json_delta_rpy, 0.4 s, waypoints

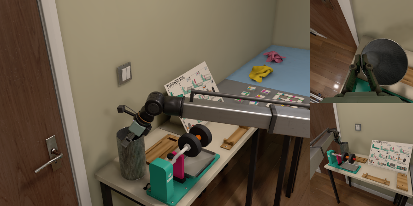R 1078 527 197, 53 23 -82, 39 -92 0, 6. Camera 296 1297 915, 56 -70 -45, -79 -61 -5

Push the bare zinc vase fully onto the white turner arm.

{"arm": {"position": {"x": -4.0, "y": -11.0, "z": 32.1}, "rotation": {"roll": -1.1, "pitch": -0.5, "yaw": 0.2}, "grip": 0.00}}
